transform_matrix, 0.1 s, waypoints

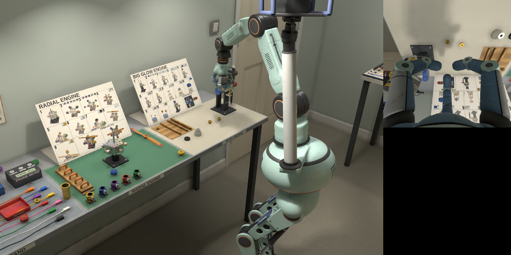R 412 -273 1000, 1 -1 -100, 75 67 0, 25, tips 0 -20 133, 18 10 133, -17 10 133. Base. Camera -341 1642 1871, 38 -79 -48, -90 -44 2
matrix: -0.666 0.745 0.015 0.412 0.745 0.667 -0.012 -0.273 -0.019 0.003 -1.000 1.000; gripper: 0.025; thumb: 0.000 -0.020 0.133; index: 0.018 0.010 0.133; middle: -0.017 0.010 0.133
base: 0.000 0.000 0.000

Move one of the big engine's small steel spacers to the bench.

matrix: -0.666 0.746 0.011 0.420 0.746 0.666 -0.010 -0.291 -0.015 0.002 -1.000 1.090; thumb: 0.000 -0.020 0.132; middle: -0.017 0.010 0.132
